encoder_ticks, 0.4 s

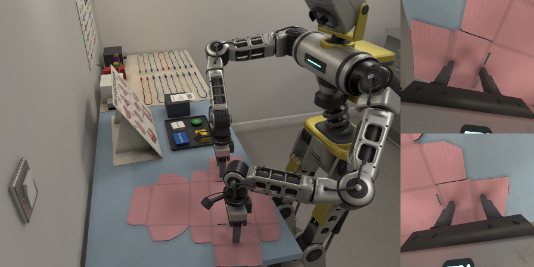R joints 85 18 -119 93 83 -60 91, 405 -57 15, 0 0 -100, -21 -98 0, 60. L joints 39 35 -47 86 50 -93 22, 468 235 15, 1 0 -100, -21 -98 0, 60. Torso joints 451. Base. Camera 744 890 789, -23 -82 -52, -96 29 -3
3014,2251,695,3107,2989,1366,3078,60,2496,2451,1512,3026,2621,990,2295,60,451,0,0,2048

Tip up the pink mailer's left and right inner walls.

3015,2294,694,3073,3007,1372,2918,60,2476,2422,1513,3057,2596,967,2413,60,451,0,0,2048
